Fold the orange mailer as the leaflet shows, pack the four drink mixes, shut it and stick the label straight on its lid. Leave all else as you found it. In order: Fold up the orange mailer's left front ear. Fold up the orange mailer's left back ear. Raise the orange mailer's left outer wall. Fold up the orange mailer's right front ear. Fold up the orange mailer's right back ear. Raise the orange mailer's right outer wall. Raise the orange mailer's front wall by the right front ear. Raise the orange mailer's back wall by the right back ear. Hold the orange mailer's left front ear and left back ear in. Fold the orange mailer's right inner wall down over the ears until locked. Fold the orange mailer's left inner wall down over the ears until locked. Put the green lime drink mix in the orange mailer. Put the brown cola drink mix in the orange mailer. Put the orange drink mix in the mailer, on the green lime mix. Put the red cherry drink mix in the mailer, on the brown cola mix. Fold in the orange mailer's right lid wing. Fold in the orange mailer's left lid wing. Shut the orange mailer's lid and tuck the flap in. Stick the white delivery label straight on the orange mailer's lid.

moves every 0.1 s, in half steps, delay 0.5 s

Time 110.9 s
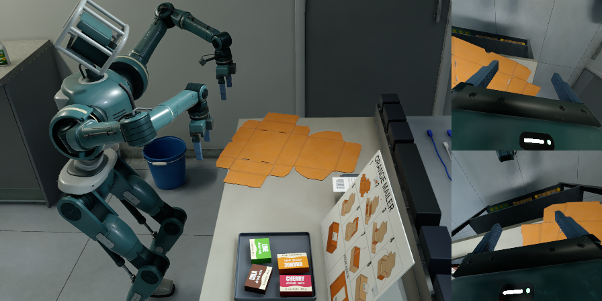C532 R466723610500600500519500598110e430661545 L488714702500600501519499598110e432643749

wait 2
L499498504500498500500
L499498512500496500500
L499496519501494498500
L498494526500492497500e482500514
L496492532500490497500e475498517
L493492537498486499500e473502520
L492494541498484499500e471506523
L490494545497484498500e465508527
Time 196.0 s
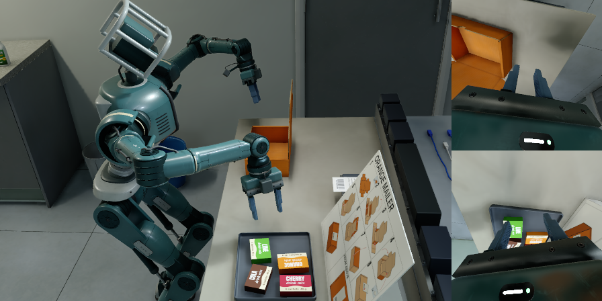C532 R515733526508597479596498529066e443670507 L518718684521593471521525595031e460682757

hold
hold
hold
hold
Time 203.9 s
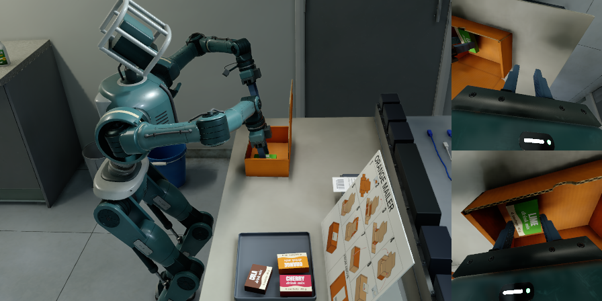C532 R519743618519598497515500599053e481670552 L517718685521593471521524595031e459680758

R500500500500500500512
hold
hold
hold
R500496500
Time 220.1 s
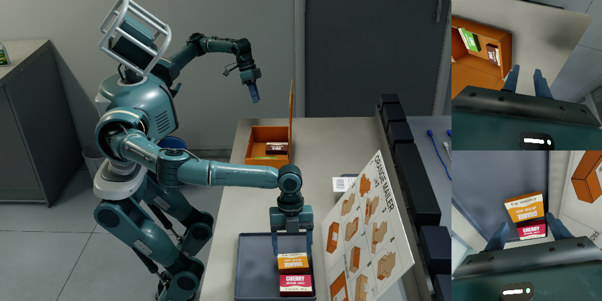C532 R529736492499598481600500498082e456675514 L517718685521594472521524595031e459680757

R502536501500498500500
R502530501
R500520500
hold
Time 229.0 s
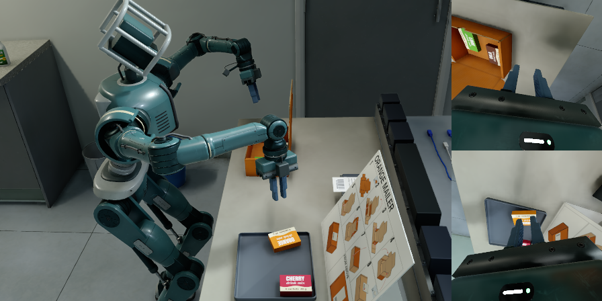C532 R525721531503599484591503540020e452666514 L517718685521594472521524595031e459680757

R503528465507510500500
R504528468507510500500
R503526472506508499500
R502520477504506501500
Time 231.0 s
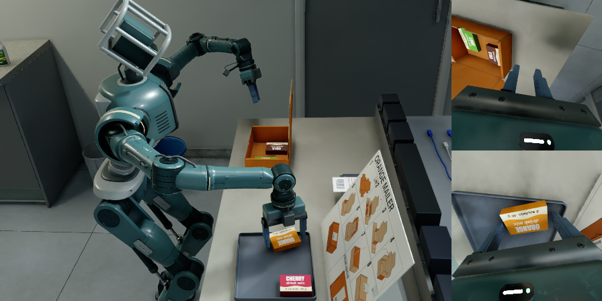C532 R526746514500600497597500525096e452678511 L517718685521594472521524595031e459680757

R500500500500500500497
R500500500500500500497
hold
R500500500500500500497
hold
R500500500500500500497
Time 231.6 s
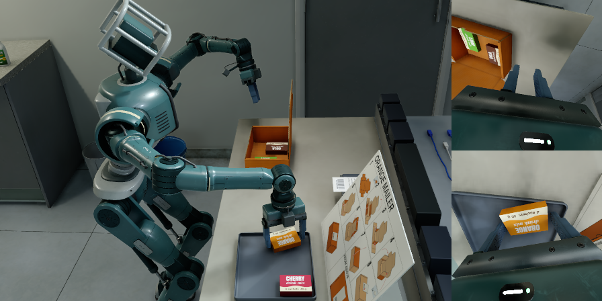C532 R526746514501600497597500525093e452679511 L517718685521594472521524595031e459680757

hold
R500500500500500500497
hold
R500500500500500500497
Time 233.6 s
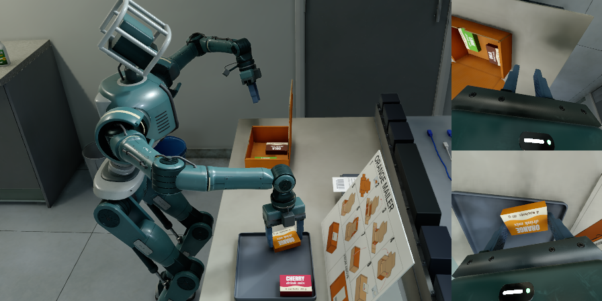C532 R526746514501600497597500525078e452679511 L517718685521594472521524595031e459680757

R487456599496470502500
R488456601497470500500
R488456601497470500500
R488456601498472499500
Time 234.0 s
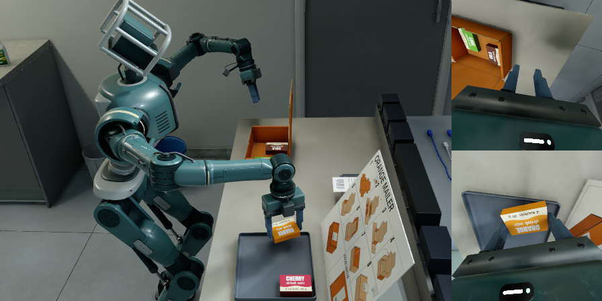C532 R526737517501600497596500529078e451675511 L517718685521594472521524595031e459680757

R489460603498472499500
R489462603498472499500e528470533
R489464603498470499500e530468540
R490466605498470499500
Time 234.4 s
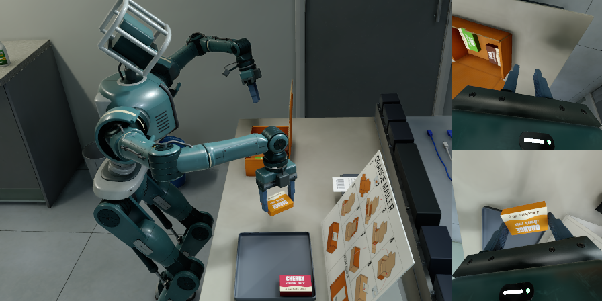C532 R523727536501600494588502548078e452669513 L517718685521594472521524595031e459680757

R491472607498470499500
R492476608500470497500
R494484610500468497500
R497494609501468496500e539484561
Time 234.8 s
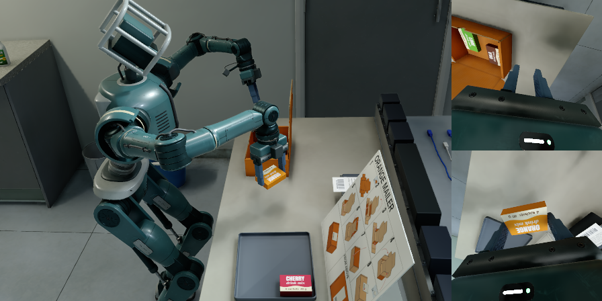C532 R521719558504600493576502565078e457664518 L517718685521594472521524595031e459680757

R501508610499466494500e540490567
R503520607499464494500e539500566
R507540599500464493500e538514563
R509554589500466490500
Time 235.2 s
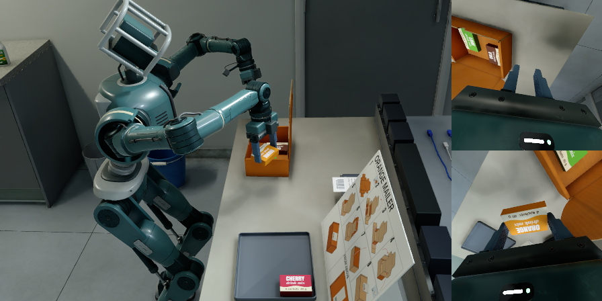C532 R518712581507599492559502580078e465659528 L517718685521594472521524595031e459680757

R509560569499470492500
R509554549499478494500
R507532525501488498500
R502510507501496498500
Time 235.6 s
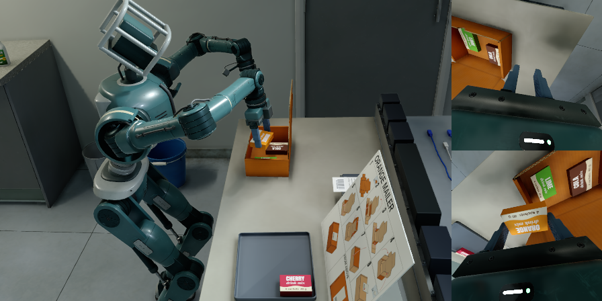C532 R518714604512599494537501593078e473657542 L517718685521594472521524595031e459680757

hold
hold
hold
hold
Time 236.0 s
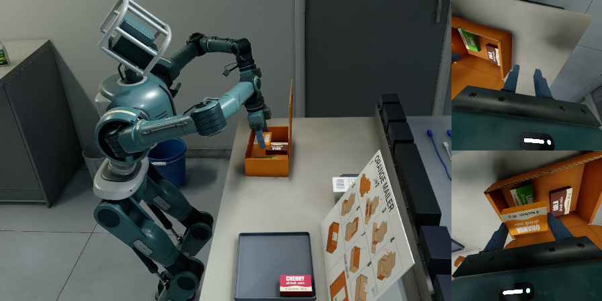C532 R520725619518598496517501599078e480662553 L517718685521594472521524595031e459680757

R500514500
R500530500
R498548499
R500554497
R498552499
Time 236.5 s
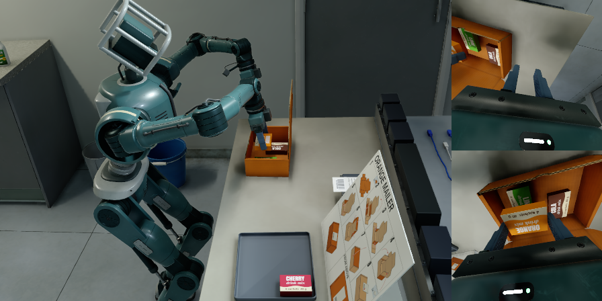C532 R520727620519598497515500599078e480663553 L517718685521594472521524595031e459680757

R500538500
R498524499
R500514500
R500506500
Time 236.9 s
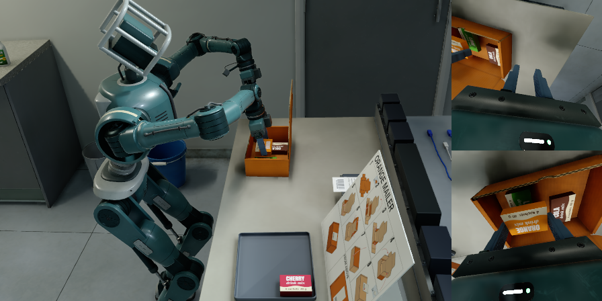C532 R520734620519598497515500599078e481666553 L517718685521594472521524595031e459680757

R500502500
hold
hold
R500500500500500500513
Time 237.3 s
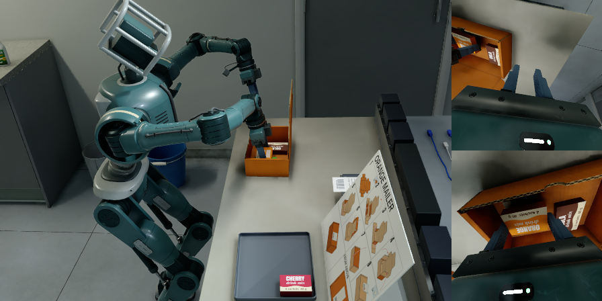C532 R520741620519598497515500599078e482670553 L517718685521594472521524595031e459680757

hold
hold
hold
R499486502
R497464500
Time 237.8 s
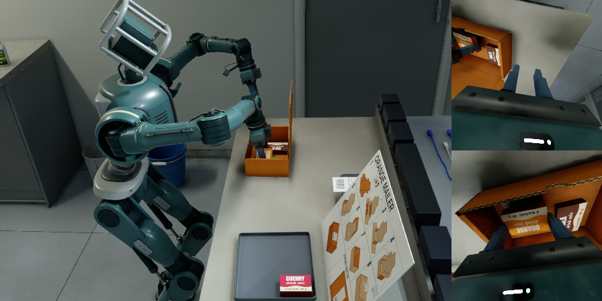C532 R520742620519598497515500599078e482670553 L517718685521594472521524595031e459680757

R492442497
R493428490499504502500
R492426467496512502500e480456480
R494440434494522501500e471458461
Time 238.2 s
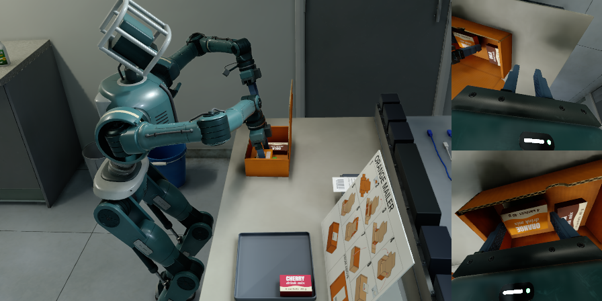C532 R520742620519598497515500599091e482670553 L517718685521594472521524595031e459680757

R496458408493530502500
R500472391492534501500
R504484389490532500500
R506494388490532500500
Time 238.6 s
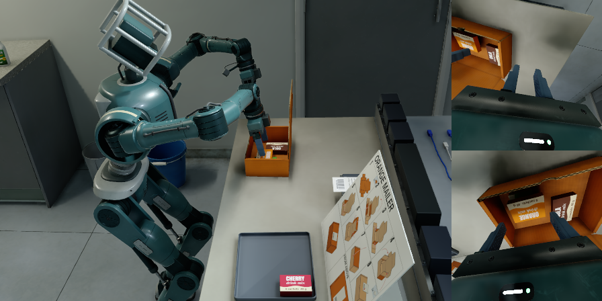C532 R519729618518598496517500599091e480665552 L517718685521594472521524595031e459680757

R508500387490532500500
R508506387491532498500e466502452
R510512388491530498500e466504455
R512516389492530497500e468508459
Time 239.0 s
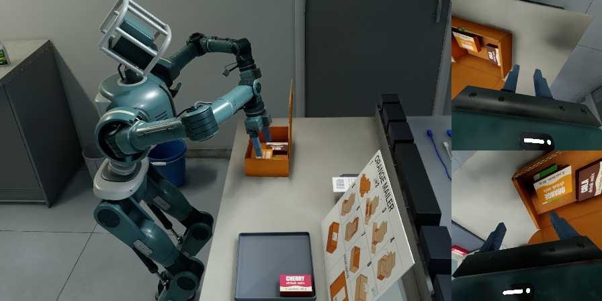C532 R518721598516598487538506592091e474659542 L517718685521594472521524595031e459680757

R512518389492530497500
R512518389491528496500
R510522391491528496500
R512522392492528494500
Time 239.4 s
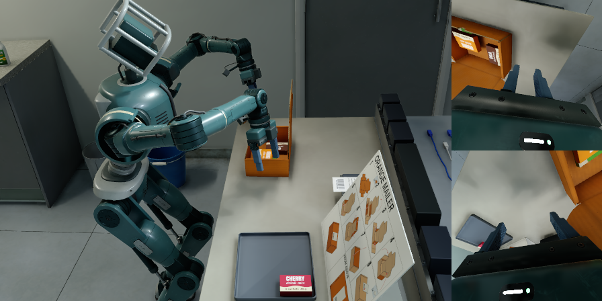C532 R520721574513597478558511581091e467659530 L517718685521594472521524595031e459680757

R512524392492530494500
R510524391492530494500
R510522391492528494500e485512484
R510520391493528492500
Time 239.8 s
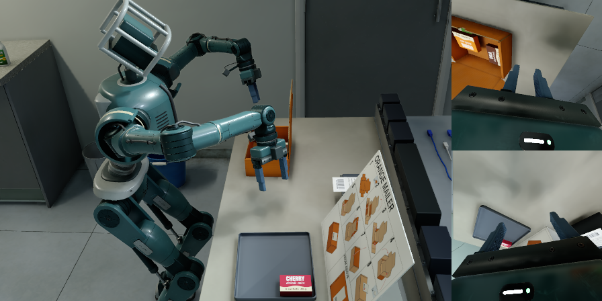C532 R523725551510595470574513566091e460662522 L517718685521594472521524595031e459681757

R509520393493530492500
R508520392493530492500
R508516392494530491500
R505514392494532491500
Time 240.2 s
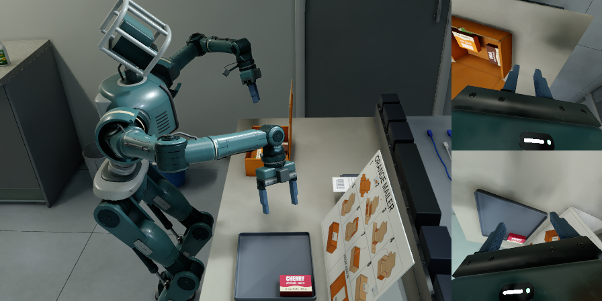C532 R526730528506593463587513547091e456666516 L517718685521594472521524595031e459681757

R504510389494532491500
R503506391494532491500
R502500402494530491500
R502498417494526491500
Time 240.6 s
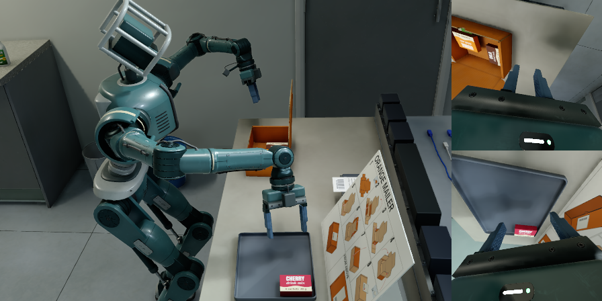C532 R528734505502591458596510527091e454670514 L517718685521594472521524595031e459680757

R500496446498518493500
R501498476
hold
hold
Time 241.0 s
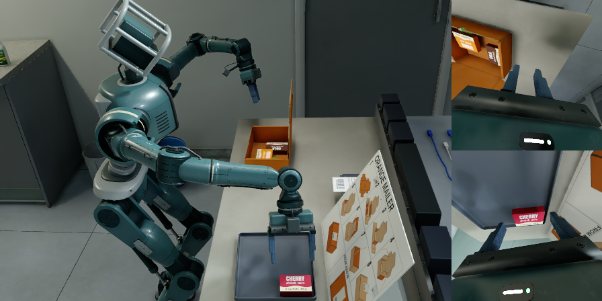C532 R529736481498589455600504503091e456674514 L517718685521594472521524595031e459680757

hold
R501512498
R502526497
R502536497500502500500
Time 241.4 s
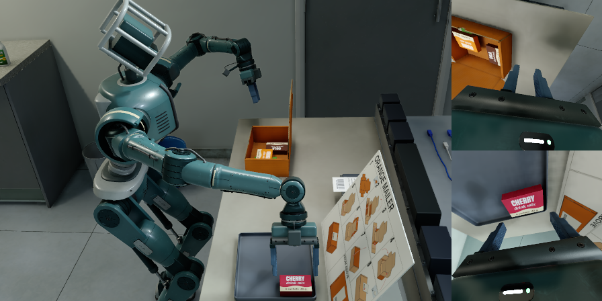C532 R529736471496589454600500492091e459677516 L517718685521594472521524595031e459680757

R502534497
R500528497
R500520497
R500510500
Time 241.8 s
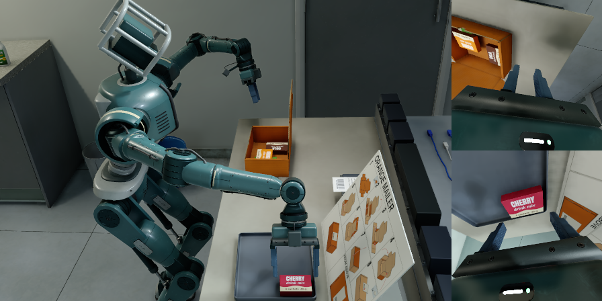C532 R529737471496588454600500492091e459677516 L517718685521594472521524595031e459680757

hold
hold
hold
R500500500500500500497
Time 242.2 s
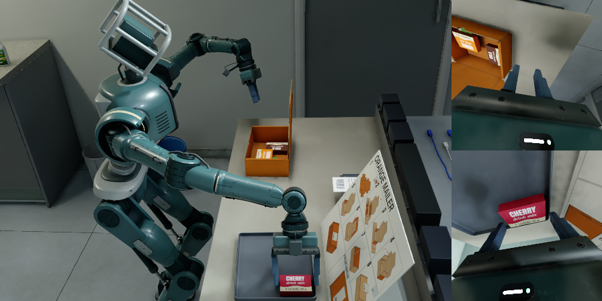C532 R529744471496588454600500491091e461681517 L517718685521594472521524595031e459680757

hold
R500500500500500500497
hold
R500500500500500500497
hold
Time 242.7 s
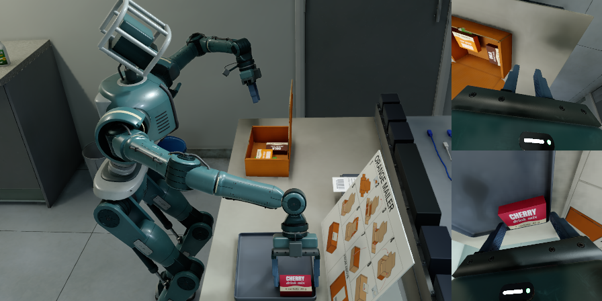C532 R529745471496588454600500491091e461682517 L517718685521594472521524595031e459680757

R500500500500500500497
hold
R500500500500500500497
hold
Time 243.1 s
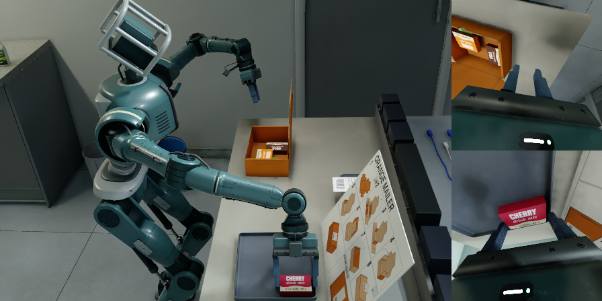C532 R529745471496588454600500491085e461682517 L517718685521594472521524595031e459680757

R500500500500500500497
hold
R500500500500500500497
hold
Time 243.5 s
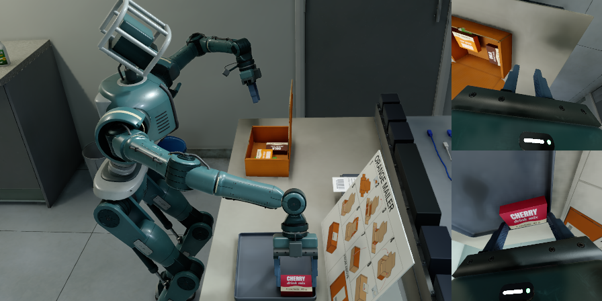C532 R529745471496588454600500491079e461682517 L517718685521594472521524595031e459680757

R500500500500500500497
R500498500
R500488500
R500472500500500500497
R499454512500496500500
R499442529500492500500e479458487
R496446559499486502500e472450484
R493458587500482503500e467456484
R493468601500478503500e469468485
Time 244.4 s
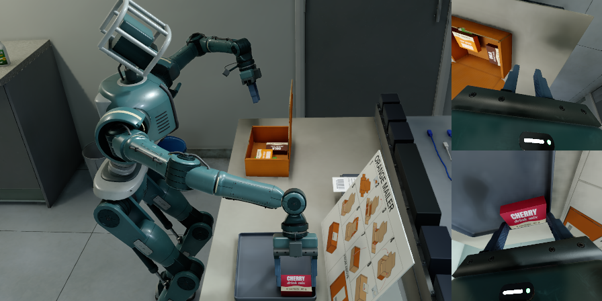C532 R529744471496588454600500491078e461681517 L517718685521594472521524595031e459680757

R491468603500476503500
R490470605500476503500
R489472606500476503500
R491474607500476503500
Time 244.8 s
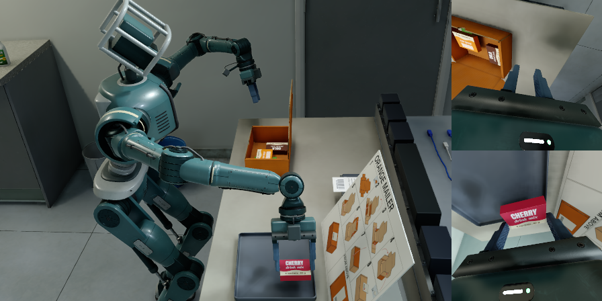C532 R529733477498588453600501497077e457673515 L517718685521594472521524595031e459680757

R490476609502476504500
R488478608502476504500
R488480608502476501500
R490482609502476501500e515474521
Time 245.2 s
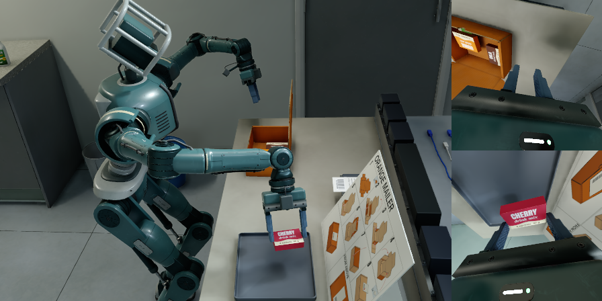C532 R527727499504588453599503514077e451667512 L517718685521594472521524595031e459680757

R490482609502476501500
R491484607502476501500
R491486610502474501500
R491488610502474501500
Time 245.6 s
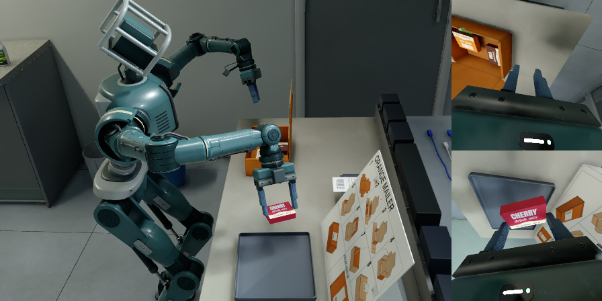C532 R524722521511589455595505531077e451663513 L517718685521594472521524595031e459680757

R492490608502474501500
R495492608503474500500e536480549
R497494612503474500500
R500496612503472500500
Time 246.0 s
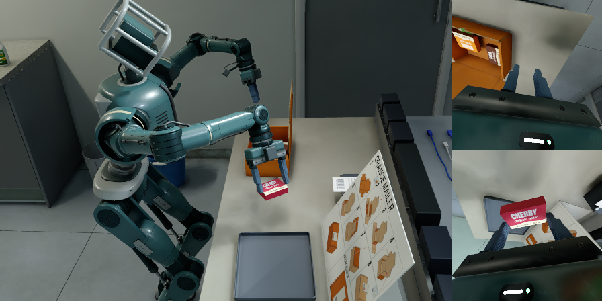C532 R521718544518589458588505548077e455659518 L517718685521594472521524595031e459680757

R502500613503472500500
R506502611503472500500
R510502612501470498500
R517506609501468498500
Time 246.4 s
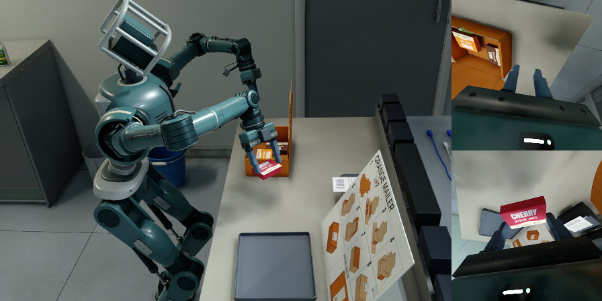C532 R519716567525590463577505564077e462655527 L517718685521594472521524595031e459680757

R521510610501468498500e533504574
R528514607502468497500e530508574
R532518605502468497500e527516572
R540522601502466497500e525524571
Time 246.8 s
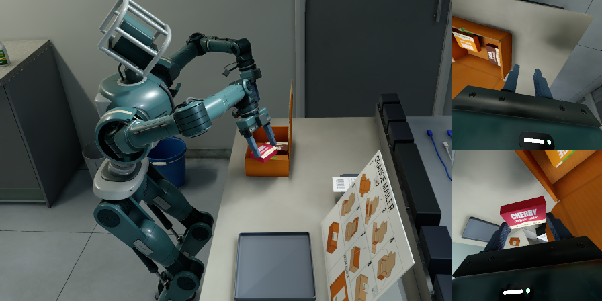C532 R520716591532590471562503578077e470653540 L517718685521594472521524595031e459680757

R546524596501466496500
R546522579501472496500
R540518557501478496500
R525510531
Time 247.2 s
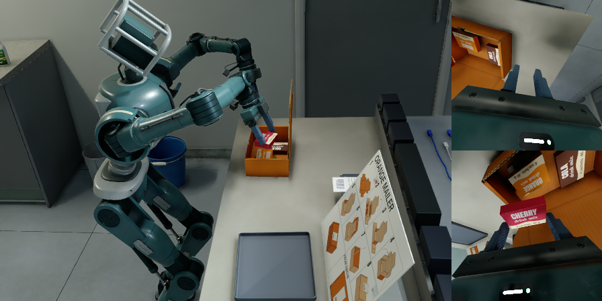C532 R524718615539590480542502591077e478654556 L517718685521594472521524595031e459680757

R508504509501496498500
hold
hold
hold
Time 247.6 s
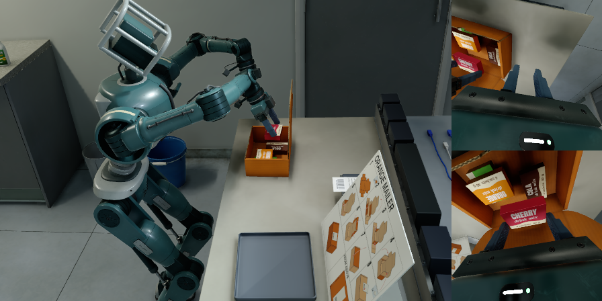C532 R532723635545589490521501598077e482660571 L517718685521594472521524595031e459680757

hold
R500512500
R500528500
R500548500
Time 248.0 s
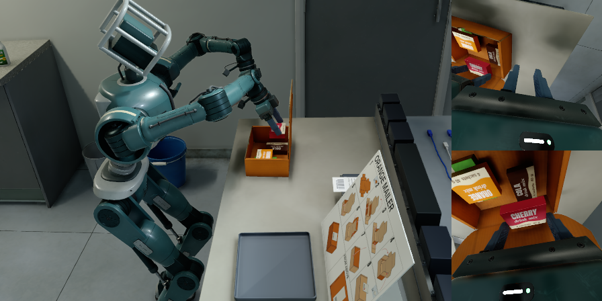C532 R535724639546588493515500599077e483662574 L517718685521594472521524595031e459680757

R501556498
R500550500
R500538500
R499524502
R500514500
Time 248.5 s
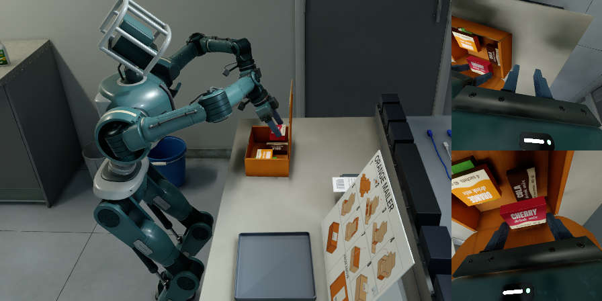C532 R535727639546588493515500599077e483663574 L517718685521594472521524595031e459680757

R500506500
hold
hold
hold
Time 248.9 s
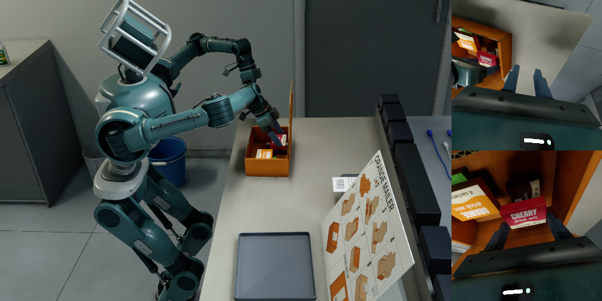C532 R536737639546588493515500599077e485669575 L517718685521594472521524595031e459680757

R500500500500498500518 L500500500500500500510
hold
R500500500500500500500
hold
hold
